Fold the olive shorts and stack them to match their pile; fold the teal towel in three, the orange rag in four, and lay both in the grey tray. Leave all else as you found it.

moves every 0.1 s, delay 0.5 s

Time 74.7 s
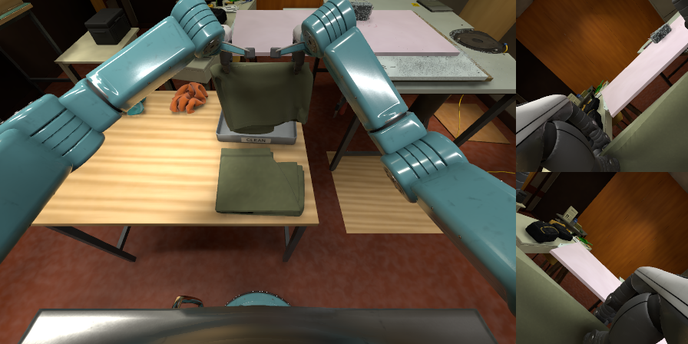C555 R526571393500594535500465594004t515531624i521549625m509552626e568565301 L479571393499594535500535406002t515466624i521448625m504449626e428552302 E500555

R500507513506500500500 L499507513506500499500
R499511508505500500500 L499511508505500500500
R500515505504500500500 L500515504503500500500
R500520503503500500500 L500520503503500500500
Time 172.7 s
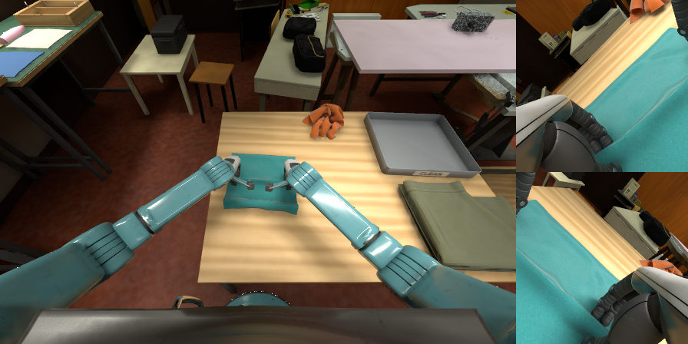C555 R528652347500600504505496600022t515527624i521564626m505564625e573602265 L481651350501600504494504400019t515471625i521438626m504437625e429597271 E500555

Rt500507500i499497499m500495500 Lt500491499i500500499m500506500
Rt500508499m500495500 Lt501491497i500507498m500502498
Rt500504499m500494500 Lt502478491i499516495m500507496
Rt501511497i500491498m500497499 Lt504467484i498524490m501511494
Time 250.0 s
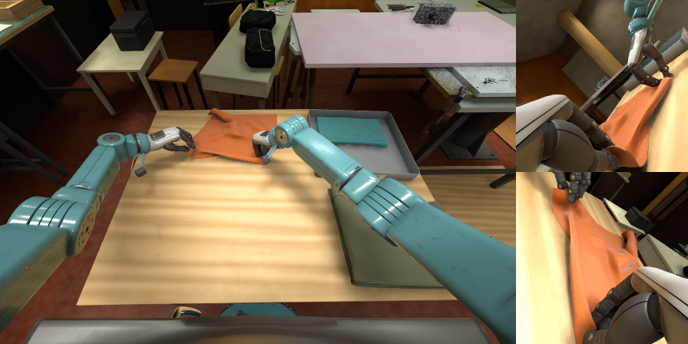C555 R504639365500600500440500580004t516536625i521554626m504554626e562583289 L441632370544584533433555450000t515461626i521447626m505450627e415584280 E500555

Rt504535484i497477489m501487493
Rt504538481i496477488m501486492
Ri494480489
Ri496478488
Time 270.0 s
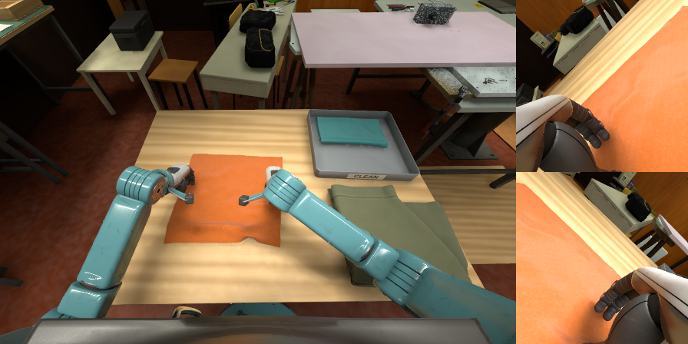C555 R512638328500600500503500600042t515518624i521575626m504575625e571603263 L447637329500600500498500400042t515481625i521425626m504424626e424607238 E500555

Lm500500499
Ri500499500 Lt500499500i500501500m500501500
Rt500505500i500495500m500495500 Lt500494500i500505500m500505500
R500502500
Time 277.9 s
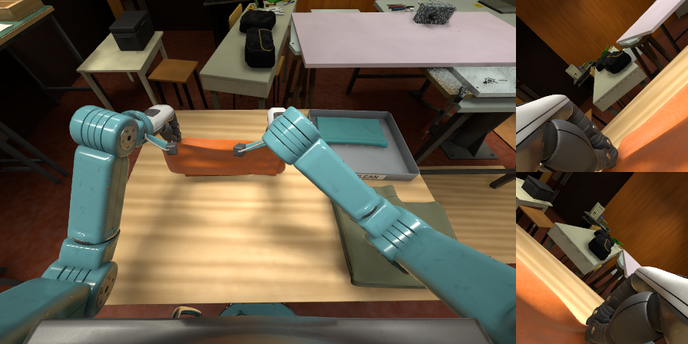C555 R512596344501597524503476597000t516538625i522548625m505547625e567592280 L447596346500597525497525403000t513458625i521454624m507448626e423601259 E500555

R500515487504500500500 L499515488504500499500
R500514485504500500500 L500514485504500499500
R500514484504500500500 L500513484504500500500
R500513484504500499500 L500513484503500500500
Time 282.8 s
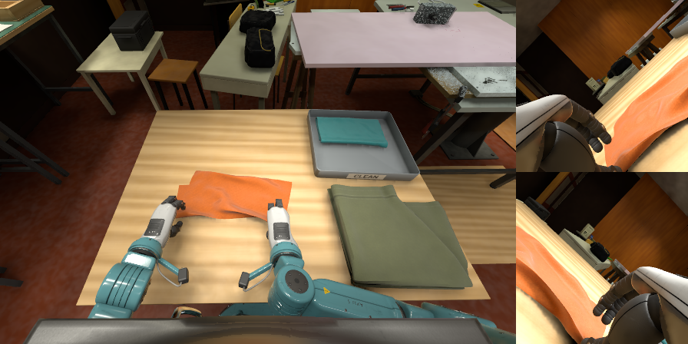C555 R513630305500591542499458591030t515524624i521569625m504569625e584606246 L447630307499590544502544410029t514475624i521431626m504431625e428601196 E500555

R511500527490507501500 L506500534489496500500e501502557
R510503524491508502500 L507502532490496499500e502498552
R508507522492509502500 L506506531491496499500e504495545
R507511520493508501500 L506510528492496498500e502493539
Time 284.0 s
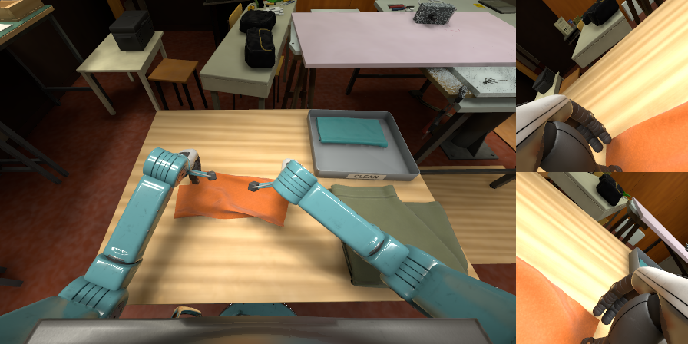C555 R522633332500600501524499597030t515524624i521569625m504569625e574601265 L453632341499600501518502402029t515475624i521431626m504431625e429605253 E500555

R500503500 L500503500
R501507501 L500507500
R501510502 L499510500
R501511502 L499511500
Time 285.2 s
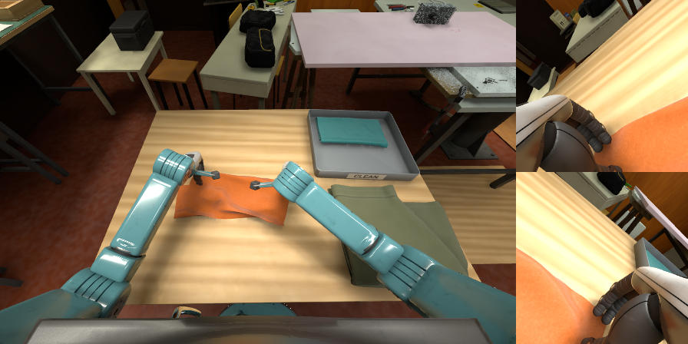C555 R523640335500600500526500597030t515524624i521569625m504569625e573602264 L453639344500600501519501402029t514475625i521431626m504431625e429605253 E500555

Ri500501500 Lt501499500i500501500
Rt500505500i500496500m500496500 Lt501495500i500506500m500505500
hold
Rt500505500m500495500 Lt500495500i500506500m500505500
Rt500505500i500496500m500495500 Lt500495500i500506500m500505500
Rt500505500i500496500m500495500 Li500506500m500505500
Rt500505500i500496500m500495500 Lt500495500i500506500m500505500
Rt500506499i500496500m500495500 L500504499t500495500i500507500m500505501
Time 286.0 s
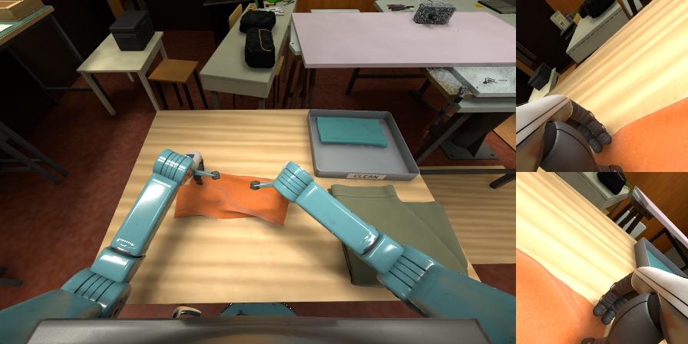C555 R523640335500600500526500597027t515525625i521567625m504567625e573602264 L453639344500600501519501402024t515473625i521434626m504434625e429605253 E500555

Rt500506499i500496500m500495500 Lt500495500i500507500m500504501
Rt500506500i500496500m500495500 Lt500494500i500507499m500505500
Ri500495500m500495500 L500504499t500494500i500508498m500506500
Rt500505500i500495500m500495500 Lt500493499i500507498m500506500
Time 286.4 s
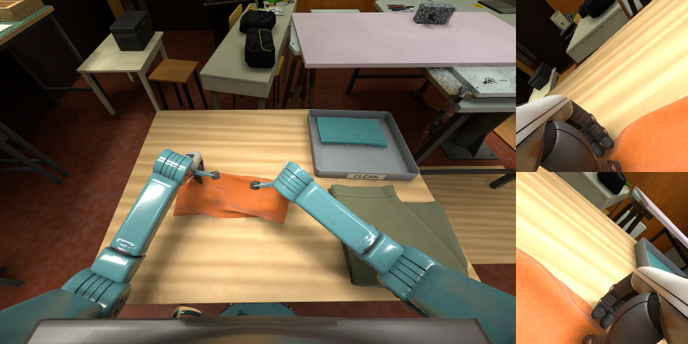C555 R523640335500600500526500597017t515529625i521562625m504561625e573602264 L453639344500600501519501402013t515468625i521441626m504440625e429605253 E500555

Rt500506500i500495500m500495500 Lt500491499m500506500
Rt500507500i500495500m500494500 Lt501494498i499502499m500501499
Rt501502499i500494499m500494499 Lt502480493i498511496m501505497
Ri500494499 Lt504468486i497519491m501509494
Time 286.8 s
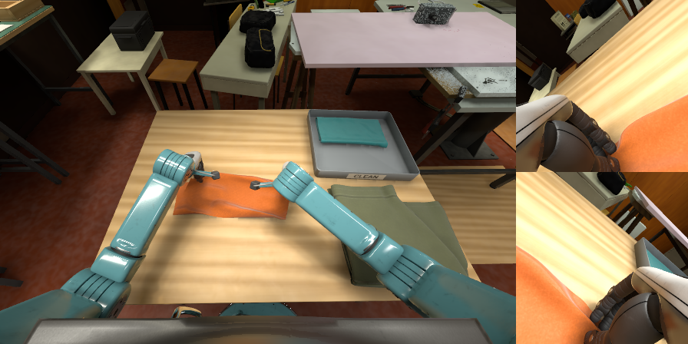C555 R523640335500600500526500597006t515535625i521557625m504555625e573602264 L453639344500600501519501402002t515464625i522448626m504446626e429605253 E500555

R501504500t501506498i500498499m501497498 Lt505462481i497524488m501512493
Rt502520494i499491496m501494497
Rt503532487i498484491m501491494 Lm501511494
Rt504538482i498479489m501488493 Li497523488
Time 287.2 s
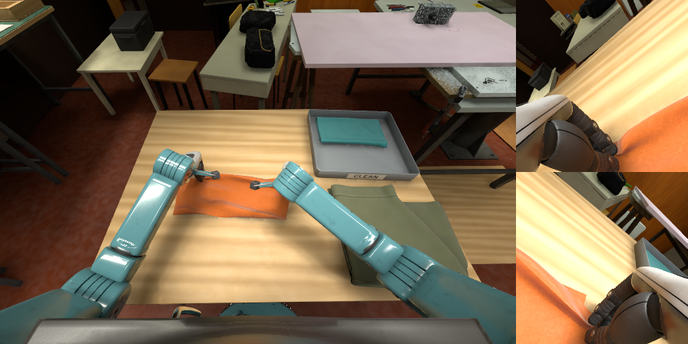C555 R523640335500600500526500597000t515537626i521553626m504551627e573602265 L453639344500600501519501402000t514463626i522449626m504449626e429605253 E500555

hold
Rt504535482
hold
Ri498477488
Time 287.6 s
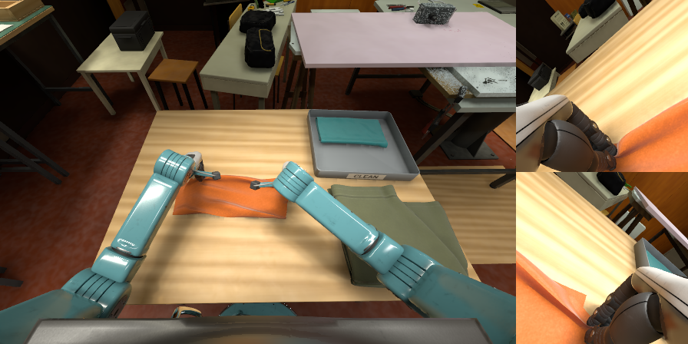C555 R523640335500600500526500597000t515537625i521550625m504549626e573602264 L453639344500600501519501402000t513459625i521450626m503450625e430605253 E500555

hold
hold
hold
hold
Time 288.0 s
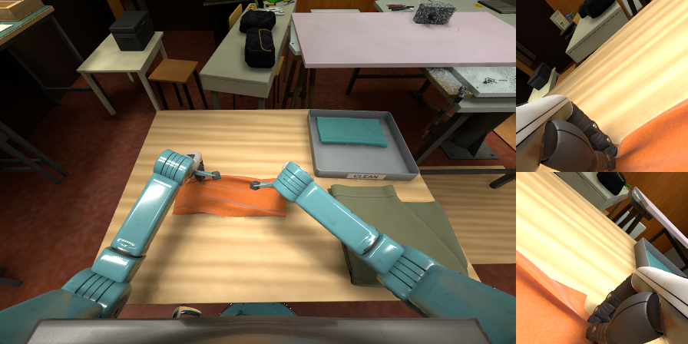C555 R523640335500600500526500597000t515540625i521552626m505548625e573602264 L453639344500600501519501402000t512459625i522452625m503450625e430605253 E500555

hold
hold
hold
hold
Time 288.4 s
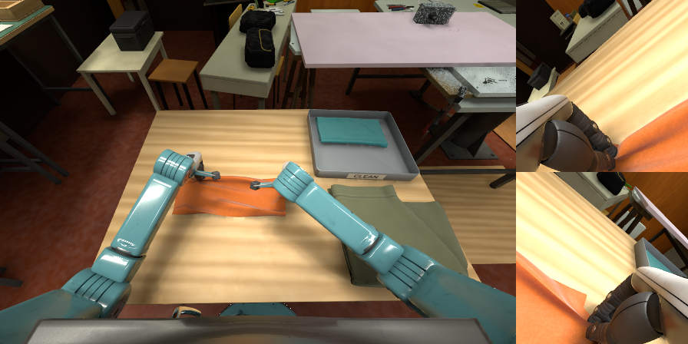C555 R523640335500600500526500597000t516540625i521552626m505548625e573602264 L453639344500600501519501402000t512459625i521453625m503450625e430605253 E500555

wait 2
R501502500 L498502500
R500496500 L498497499
R500489501 L498489499
R499480501 L498480499500501500500
R499474501500499500500 L499474499
R499471502501498500500 L499472499500501500500
R499471504 L499471500501501500500
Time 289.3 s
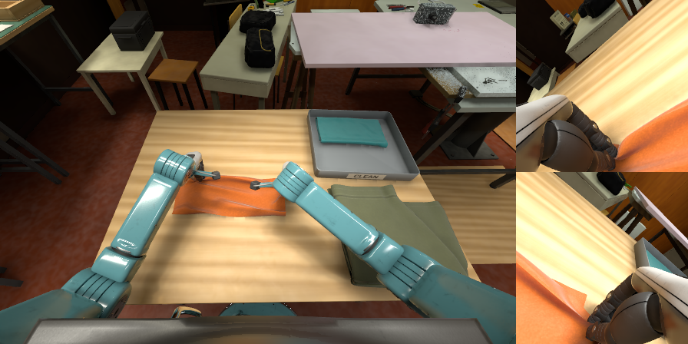C555 R523640335500600500526500597000t516540625i521552626m505548625e573602264 L453639343500600500519500402000t512459625i521453625m503450625e429605253 E500555

R499472504501498499500e500492513 L499471501502502501500
R499472505502498499500 L499472501502502501500
R499472506502498499500 L499472502502501500500
R499472507502498499500 L499472502502501500500
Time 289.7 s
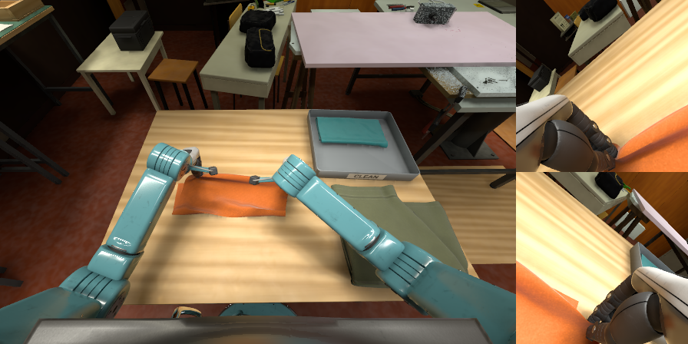C555 R523631335500600500525500597000t516540625i521552626m505548625e573600267 L453631343500600500518500402000t512459624i521453625m503450625e429604255 E500555

R499472508502498499500 L499472503502502501500
R499473508502499500500 L499473503502502501500
R498472509502498500500 L498473504502501500500
R499473510502498499500 L498473504502501500500
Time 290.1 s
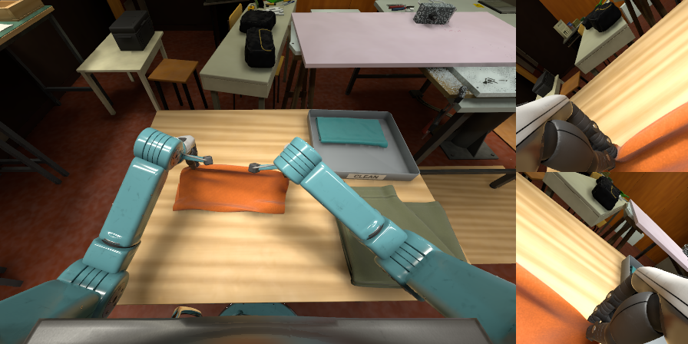C555 R522619337501600503522497597000t516540625i521552626m505548625e572597272 L453619343499600503516503401000t512459624i521453625m503450625e428603259 E500555

R499473510502498499500 L499473504502501500500
R499474510502499500500e499486516 L499473504502501500500
R499474510503499500500e503482518 L499474505502501501500
R499474511503499499500e506479519 L499474506503501501500
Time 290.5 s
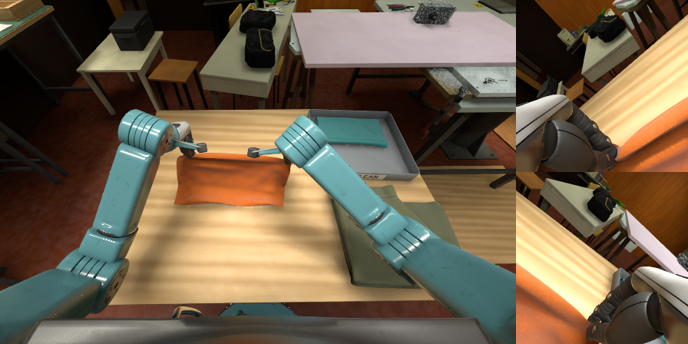C555 R522607340501600506520494598000t516540625i521552626m505548625e570594278 L452607344499600506513506401000t512459624i521453625m503450625e427600264 E500555

R499474511503498499500e506477519 L499474508503501500500
R499474512e506476519 L498474509502501500500
R499475513502499500500e506476518 L499475510502501500500
R499475513503499500500e506475517 L499475511503500500500
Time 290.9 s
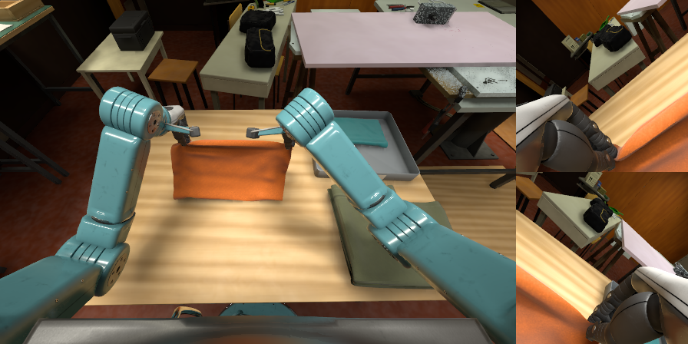C555 R521596345501600509518491598000t516540625i521552626m505548625e569588285 L451595346499600509512509401000t512459624i521453625m503450625e427596270 E500555

R499475514503499500500e506474516 L499475512503500500500
R500474514502499500500e504474514 L499475513503501501500
R499475515502499500500e501476512 L499475514
R499476515503498499500e501477511 L499475514502501500500e498482515
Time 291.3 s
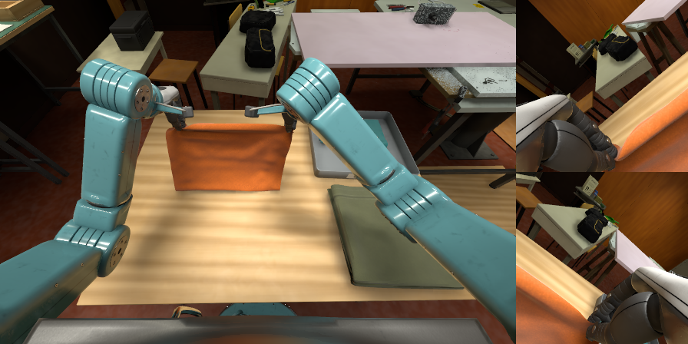C555 R521583350502599513516486598000t516540625i521552626m505548625e571578293 L451583350498599513510514401000t512459624i521453624m503450625e428591277 E500555

R499478514e503477509 L499478513503501500500e492482513
R500481513502499500500e501481507 L498482512e489483511
R499485510e499488505 L498486509502500500500e493486508
R500490507502500500500 L499489507
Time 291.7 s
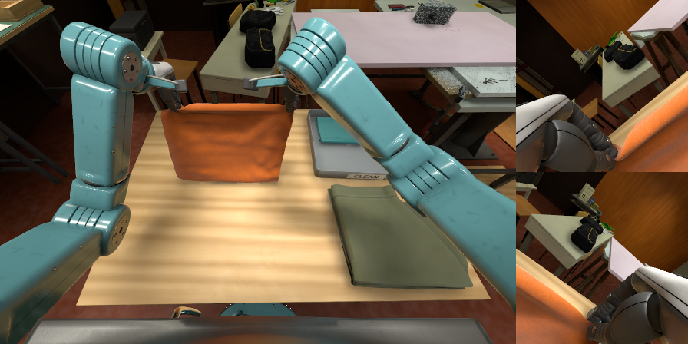C555 R520574356502599516514483598000t516540625i521552626m505548625e573567299 L451574355498599517509517402000t512459624i521453624m503450625e429584284 E500555

R500494504 L500494504
hold
hold
hold
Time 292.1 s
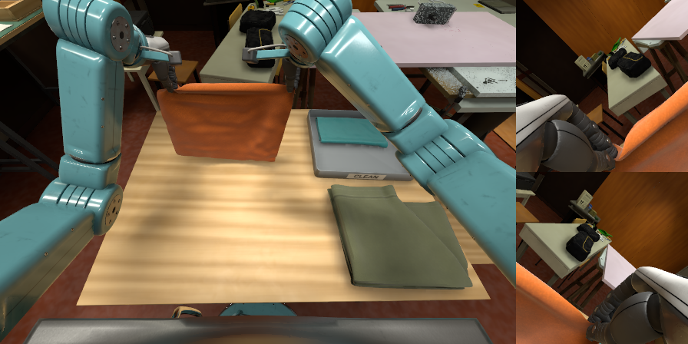C555 R520565362503598519513480597000t516540625i521552626m505548625e573559302 L450565360498598520509520402000t512459624i521453624m503450625e426577289 E500555

hold
hold
hold
hold
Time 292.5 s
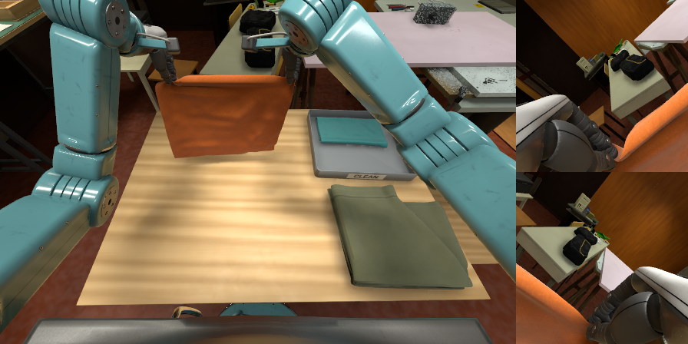C555 R520563363503598521513479597000t516540625i521552626m505548625e572558302 L450563362498598520509521403000t512459624i521453624m503450625e426576290 E500555

hold
hold
hold
hold
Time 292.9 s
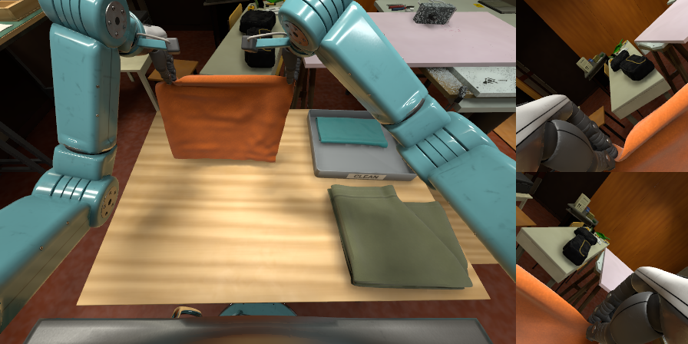C555 R520563363503598521513479597000t516540625i521552626m505548625e572558302 L450563362498598521509521403000t512459624i521453624m503450625e426576290 E500555

hold
hold
hold
hold
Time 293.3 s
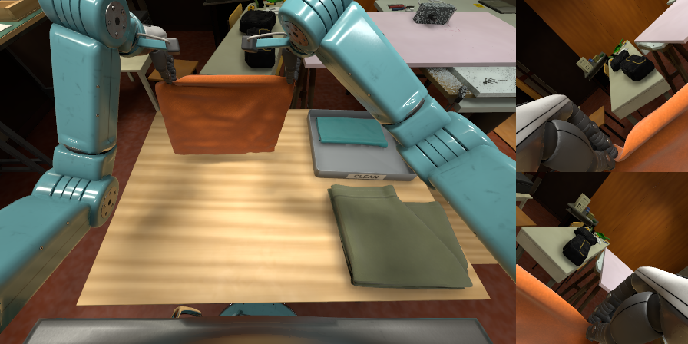C555 R520563363503598521513479597000t516540625i521552626m505548625e572558302 L450563362498598521509521403000t512459624i521453624m503450625e426576290 E500555

hold
hold
hold
hold
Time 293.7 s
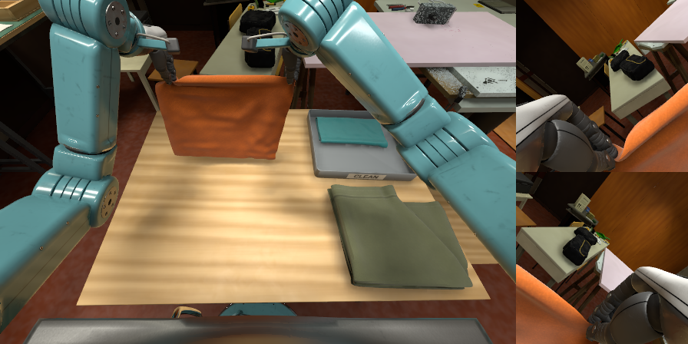C555 R520563363503598521513479597000t516540625i521552626m505548625e572558302 L450563362498598521509521403000t512459624i521453624m503450625e426576290 E500555

hold
hold
hold
hold
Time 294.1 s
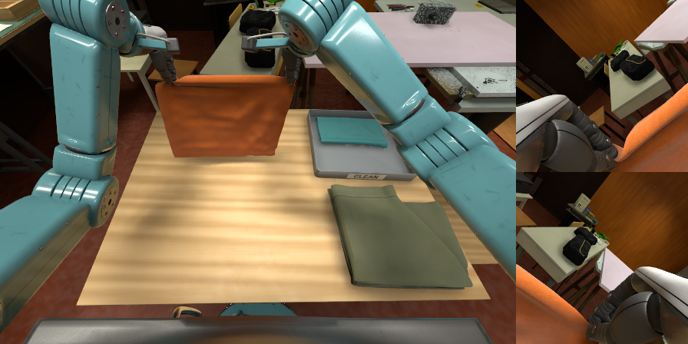C555 R520563363503598521513479597000t516540625i521552626m505548625e572558302 L450563362498598521509521403000t512459624i521453624m503450625e426576290 E500555

hold
hold
hold
hold
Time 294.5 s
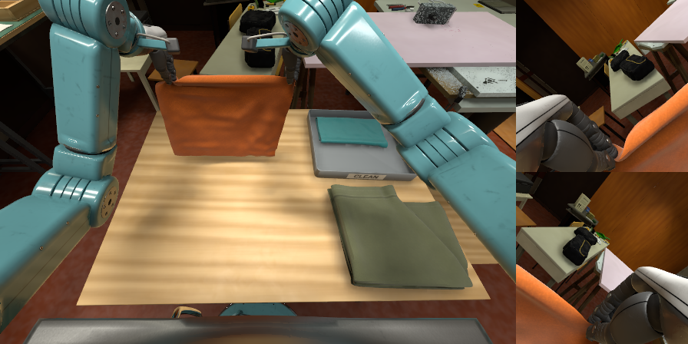C555 R520563363503598521513479597000t516540625i521552626m505548625e572558302 L450563362498598521509521403000t512459624i521453624m503450625e426576290 E500555

hold
hold
hold
R500500501499500500500 L500505501
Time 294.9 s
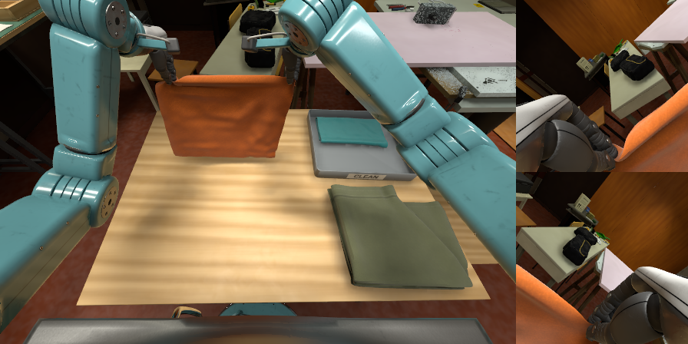C555 R520563363503598521513479597000t516540625i521552626m505548625e572558302 L450563362498598521509521403000t512459624i521453624m503450625e426576290 E500555

L500510501499500500500
R500502502498499500500 L500516502498500500500
R500503501498499500500e504495501 L501518501498500500500
R500505500498500500500e506494501 L501519500498500500500
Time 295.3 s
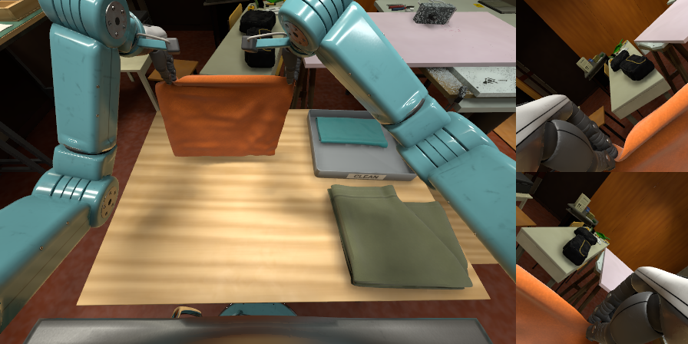C555 R520563363503598521513479597000t516540625i521552626m505548625e572558302 L450563362498598521509521403000t512459624i521453624m503450625e426576290 E500555

R501506499498500501500e506496500 L501519498498500500500
R501512494498500501500 L500518494498500500500
R501516489498500500500 L500517490498500500500
R500518486498500500500 L500515487498500500500
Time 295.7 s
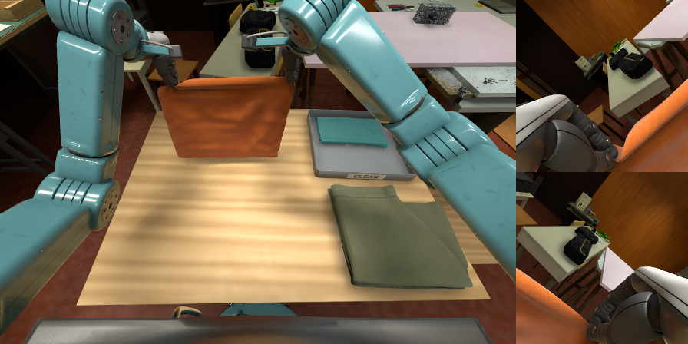C555 R519564364503598519512481597000t516540625i521552626m505548625e573557303 L450568362498598519509519402000t512459624i521453624m503450625e426579288 E500555

R500517486498500500500 L500515485498500500500
R500516486498500500500 L499515485
R500514486498500500500 L499514486498500500500
R500513485498500500500 L499513486
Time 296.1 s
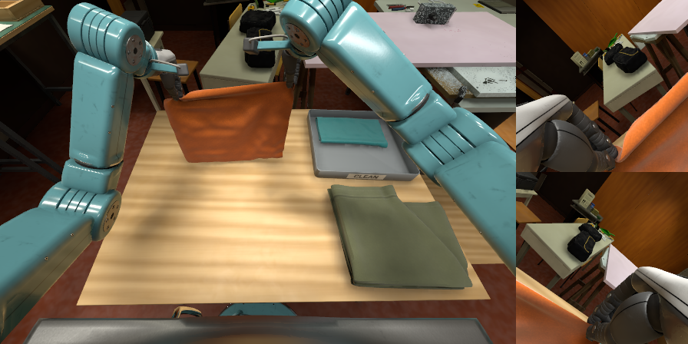C555 R520568362502599516512484598000t516540625i521552626m505548625e575559302 L450576361498599516508516402000t512459624i521453624m503450625e425583284 E500555

R501513485498500500500 L500512485498500500500
R500512484498499500500 L500512484498500500500
R500512484498499500500 L500512484498500499500
R500512484 L500512484
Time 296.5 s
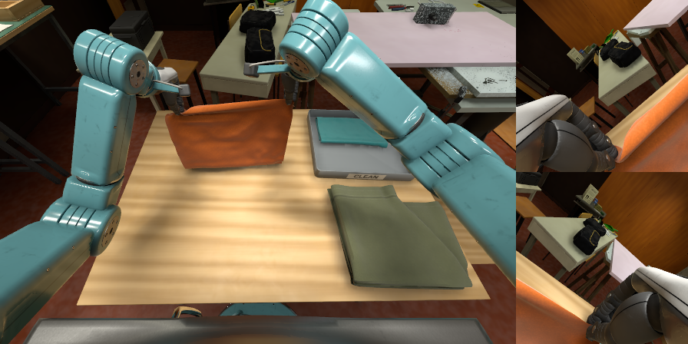C555 R520575356502599514512486598000t516540625i521552626m505548625e577563300 L450582354498599514508514401000t512459624i521453624m503450625e424588279 E500555

R500512484498500500500 L500512484498500500500
R500512483e506507495 L500512484
R501512484498500500500 L500513484498500500500
R500512484498499500500 L500512484498500500500
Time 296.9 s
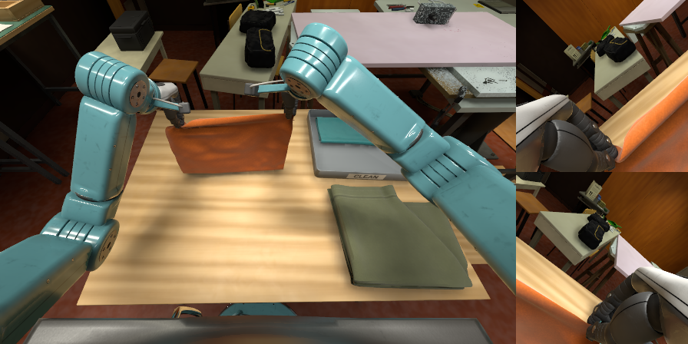C555 R520580349502599511512489599000t516540625i521552626m505548625e578568297 L451587348499599511508511401000t512459624i521453624m503450625e423592274 E500555

R500512484498499501500 L500512484498500500500
R500512484 L500512484498500500500
R501513484498500500500 L500512484498500500500
R500513484 L500512485
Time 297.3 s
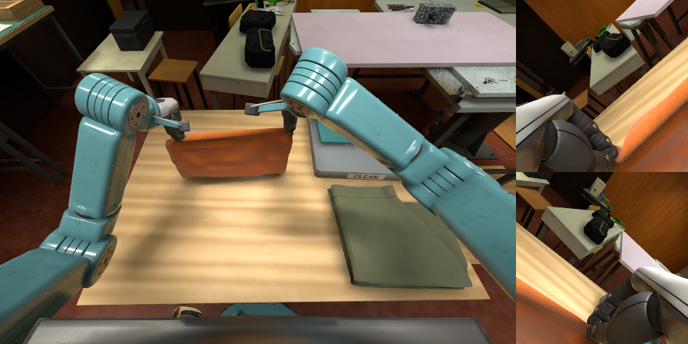C555 R520585342501600509512491599000t516540625i521552626m505548625e580571295 L451592341499600509508509401000t512459624i521453624m503450625e422596268 E500555

R500512484498499500500 L499513485498500500500
R500512485498499500500 L499513485
R500513485498500500500 L500513485498500500500
R500513484498500500500 L500512484498500500500
